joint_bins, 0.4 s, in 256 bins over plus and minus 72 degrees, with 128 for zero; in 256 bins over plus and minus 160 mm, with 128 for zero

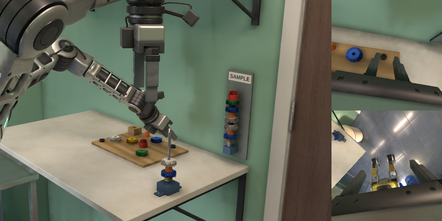R joints 152 25 -120 85 -37 99 -131, 383 -128 1226, 0 0 -100, 0 -100 0, 110. L joints -62 130 24 78 64 -27 -100, 606 497 904, 63 31 -71, 44 -90 0, 33. Torso joints 378. Base. Camera 225 -895 1402, 24 93 -27, 97 -25 3

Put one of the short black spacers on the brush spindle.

128 128 128 128 128 128 128 255 126 129 128 124 132 130 125 77 128 128 128 128
